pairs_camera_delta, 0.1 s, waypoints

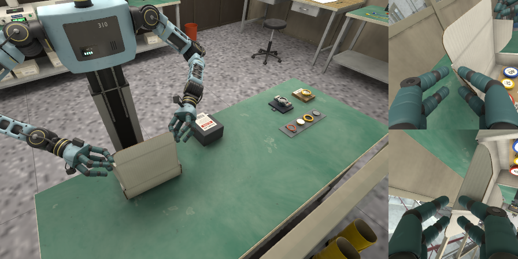R -284 120 666, 92 40 2, 13 -35 93, 13, tips 19 -14 131, 19 16 132, -19 14 131, -19 -14 131. L -55 26 758, -23 87 -44, -85 4 53, 12, tips 19 14 131, 19 -14 131, -19 -14 131, -19 16 132. Base. Camera 752, -1 -71 -70

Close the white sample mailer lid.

R: position x=+6 y=-3 z=+3 rotation rx=+4.6 ry=-0.2 rz=-1.3 grip=+3 thumb thumb_x=+0 thumb_y=+0 thumb_z=+0 index index_x=+0 index_y=+3 index_z=+1 middle middle_x=+0 middle_y=+0 middle_z=+0 ring ring_x=+0 ring_y=+0 ring_z=+0 | L: position x=-7 y=+2 z=-1 rotation rx=+1.7 ry=-2.5 rz=+3.5 grip=+1 thumb thumb_x=+0 thumb_y=+0 thumb_z=+0 index index_x=+0 index_y=-1 index_z=+0 middle middle_x=+0 middle_y=+0 middle_z=+0 ring ring_x=+0 ring_y=+4 ring_z=+1 | base forward=+0 left=-1 turn_left=+0.0
